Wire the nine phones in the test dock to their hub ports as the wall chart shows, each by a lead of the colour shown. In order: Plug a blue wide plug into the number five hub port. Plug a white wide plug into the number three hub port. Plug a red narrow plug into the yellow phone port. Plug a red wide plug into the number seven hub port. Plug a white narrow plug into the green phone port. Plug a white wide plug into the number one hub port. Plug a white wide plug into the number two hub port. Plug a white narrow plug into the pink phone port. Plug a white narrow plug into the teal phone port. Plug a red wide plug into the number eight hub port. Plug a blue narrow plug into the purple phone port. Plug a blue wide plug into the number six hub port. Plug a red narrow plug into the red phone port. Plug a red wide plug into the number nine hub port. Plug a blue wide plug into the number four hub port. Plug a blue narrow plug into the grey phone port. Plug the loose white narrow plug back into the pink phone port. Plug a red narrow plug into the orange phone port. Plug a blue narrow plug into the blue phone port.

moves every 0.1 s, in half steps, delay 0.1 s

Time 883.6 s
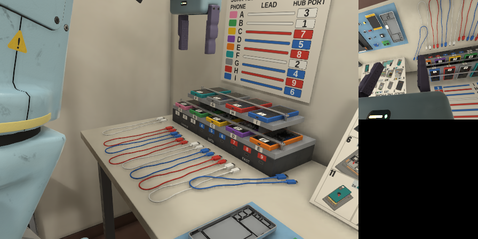C520 R502511380500600500446500584072e481446303

hold
B500502504
B500506513
B500512526
B500517540
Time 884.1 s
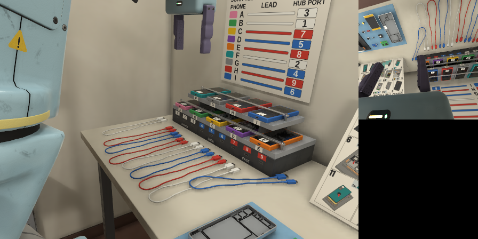C520 R499511382500600500444500583072e480446304

B501523551
B502528561
B504531568
B506533574
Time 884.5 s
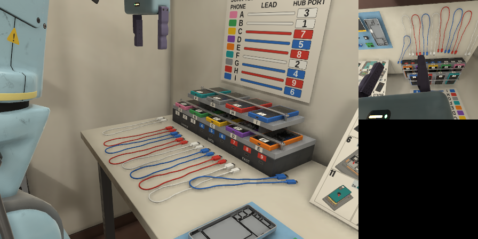C520 R474512397500600500431500572072e469446315

B507533575
B509532574
B510530571
B511528567
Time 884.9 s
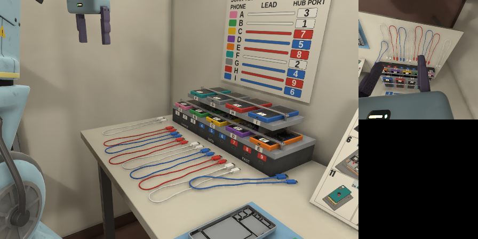C520 R438512413500600500417500555072e452446332

B512524560
B511519549
B508515538
B506510526
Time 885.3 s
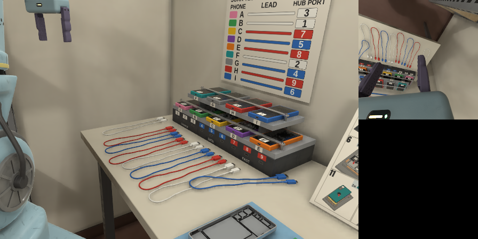C520 R412512420500600500408500540072e437446343

B503504513
hold
hold
hold
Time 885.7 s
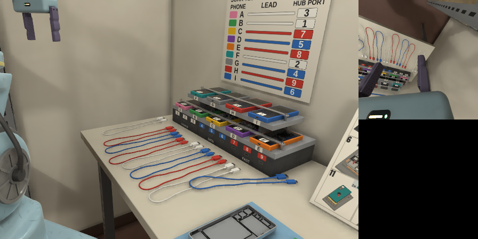C520 R406511421500600500407500537072e433446346

hold
hold
hold
R500502502
R500504504500502502500
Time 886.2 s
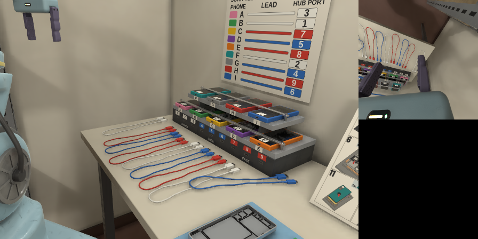C520 R406512421500600500407500537072e434446346

R501508508502504502500
R503510510504504502500
R503514512503506504500
R502518518503508506500
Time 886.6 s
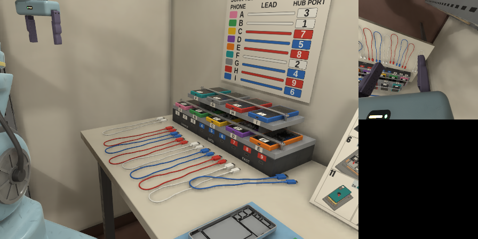C520 R407513423498600501408498539072e434446346

R503522523503510508500
R503524525503510508500
R503526527505512511500e514506520
R504530531507516511500e518508520
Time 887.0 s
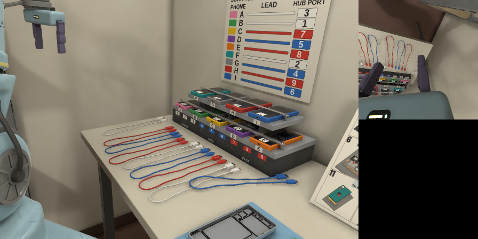C520 R407518428492600504412491546072e435447350

R508532533507518513500e518508520
R506534535508520515500e515510522
R508534537508522515500e517510522
R511536540508524515500e519512524
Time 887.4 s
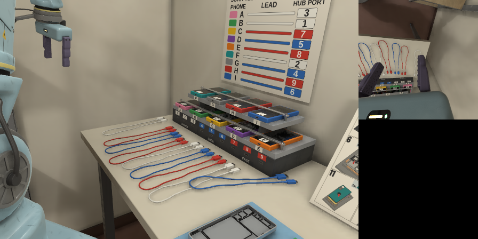C520 R408526435483598511421480557072e438449355

R515536542510526517500e523512525
R519536545510530519500e525514525
R521536545510532521500e529514526
R525538547510536521500e531516526
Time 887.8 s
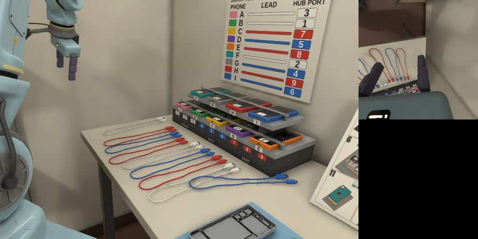C520 R412533445474594522438466571072e443452360

R531536546510538521500e533518524
R535536546509540523500e535518524
R543536545511542524500e540518523
R549534544511546524500e542520521
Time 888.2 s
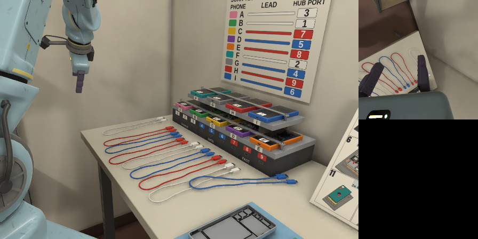C520 R419541455468587538467453582072e450456366

R555532543511548524500e544522519
R562534540509550523500e546524518
R568534536509550523500
R577532533511552524500
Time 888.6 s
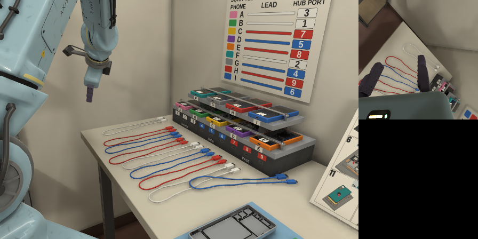C520 R431549464471578555507444583072e460461370

R582530526511554524500
R584530518510556521500
R585530512510556521500
R588528508509556523500
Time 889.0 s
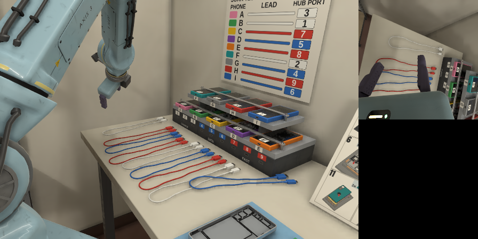C520 R449556469485569571548443566072e471466373

R591526501509556523500
R589524495509558523500
R586520488511556524500
R585518482511556524500
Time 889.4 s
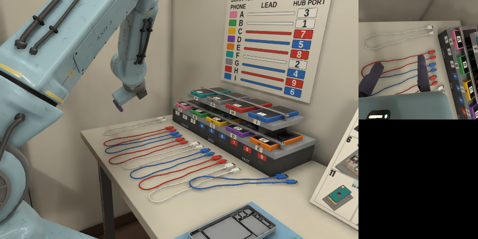C520 R468561469505563578580451534072e482472373

R581516477512556522500e546524487
R574514473512554522500e546524485
R570512468510552521500e545522481
R567508464512550520500e543522481
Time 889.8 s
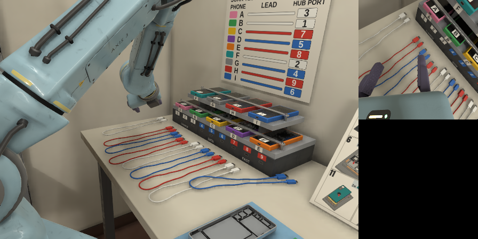C520 R486564463527559576593464494072e492478370

R561508463512548518500e539520480
R559506461510546517500e537520478
R553504460510542515500e535518478
R549504458510540515500e533518478
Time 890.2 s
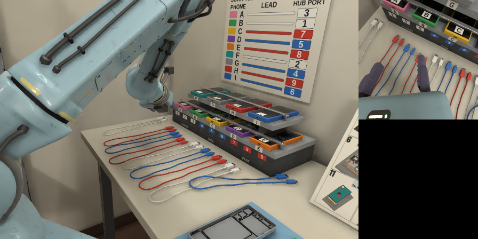C520 R499566454545558568589479459072e501482365

R543504461509538513500e529516479
R539502462509536511500e526516481
R535500464509532509500e522514481
R530502465507528507500e520512482
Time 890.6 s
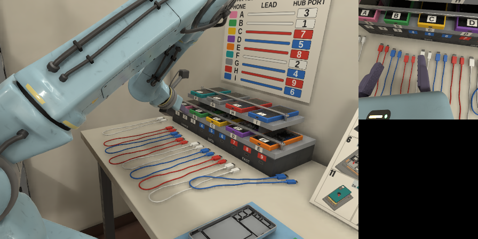C520 R508566446557558558575491435072e508486360

R526502467505524507500e518512484
R524500471505522505500e518510484
R521500474503518504500e514510488
R514500482503514504500e511508489
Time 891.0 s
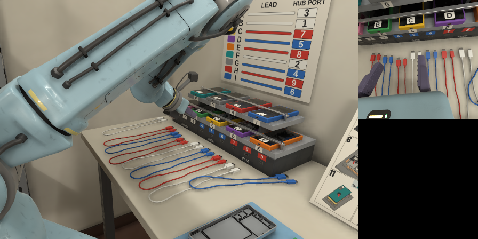C520 R513566439564558549563497422072e512488356

R512500483504512502500e509506491
R510500487502510500500e505504495
R505500493500506500500e502502496
R502500496
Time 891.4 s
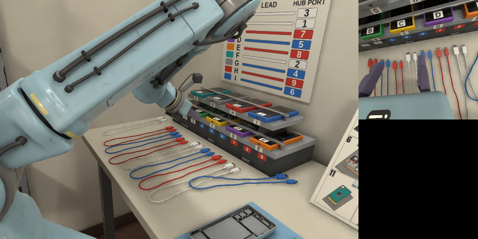C520 R516566436567559545556500417072e514490354

hold
hold
hold
R500518500500502504460
R500540498497504506460
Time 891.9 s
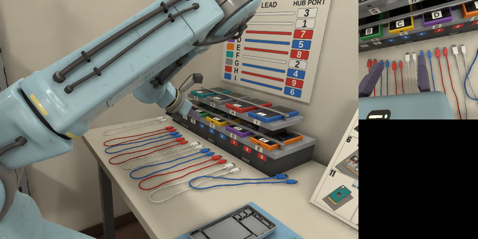C520 R516566435567559545556500417072e514490354

R502566498495506509460e517544522
R502580496493508511464e521558525
R504570497493506509500
R502550498495504507500
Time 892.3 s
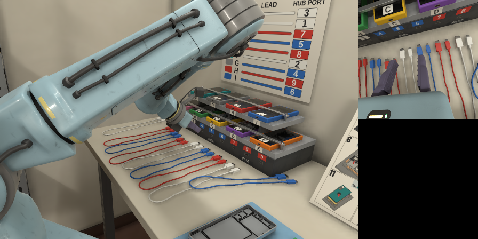C520 R516579435565564540552500415034e517498358

R500524500
hold
hold
hold
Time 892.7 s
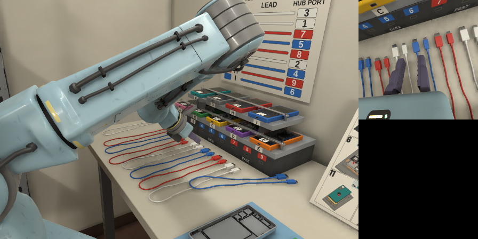C520 R517586435564567537550500414025e518503360

hold
R509512505500498500495
R521524511
R529532513500496500500e518538498
R528532515e521542496
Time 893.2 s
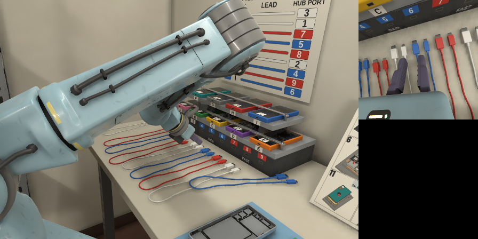C520 R519588436563567538551500414020e520505360

R527532513500496500500
R521528513
R513522508
R505518505
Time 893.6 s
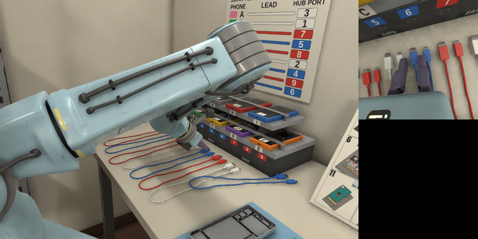C520 R524594438563567539553500415020e523513360

R504512502
hold
hold
R500502500500500500489
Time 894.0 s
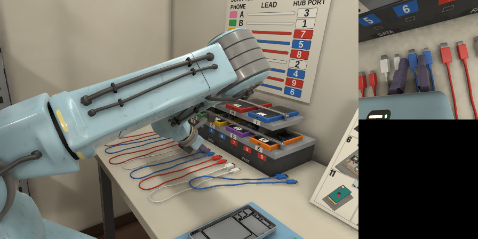C520 R525597439563567540553500415020e523515361

hold
hold
hold
hold
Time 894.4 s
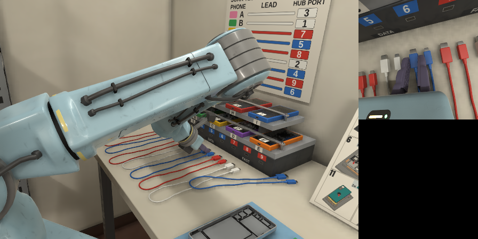C520 R525597439563567540553500415015e523515361

hold
R498490498
R496470498
R491454511e488468501
R486456537e482478518
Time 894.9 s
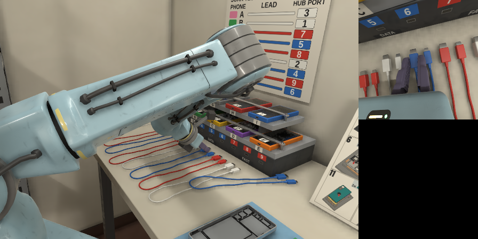C520 R525595439563567540553500415015e523512360

R489474555e480496532
R499496560e484514536
R510512548500498500500e492526529
R520514533e500526516
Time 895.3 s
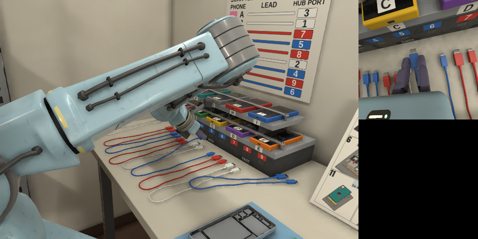C520 R523589449563567539553500415015e519511366

R518510518
R509504507
R502500500
hold
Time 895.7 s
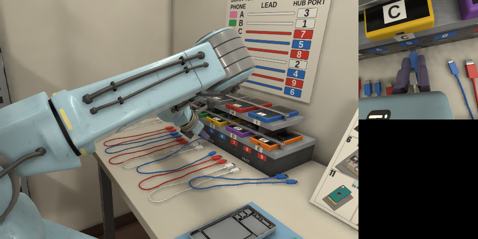C520 R526591454562567540554500416015e519515368

hold
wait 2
R502500502
R505500505
R507500507
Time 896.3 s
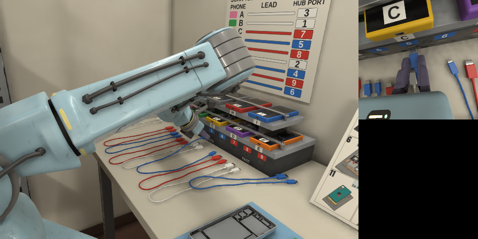C520 R526591454562567540554500416015e519515368

R507500505
R509500505
R511500507
R513500508
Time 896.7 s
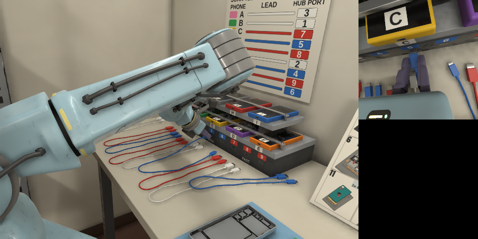C520 R528591455562567540554500416015e519515368

R515500508
R517500510
R519500510
R519500510
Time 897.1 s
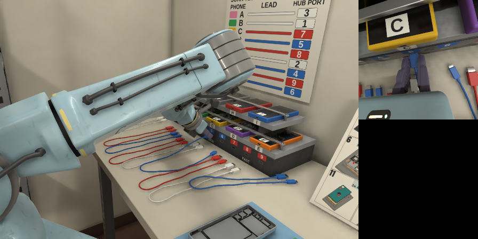C520 R529591456562568540554500416015e519516368

R502502500500500500500
R502502500502500498500
hold
hold
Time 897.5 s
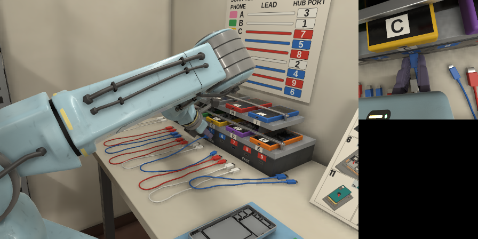C520 R529591456561568540555500416015e519515368

hold
hold
R504500498500502498514
R504500498500502498510
hold
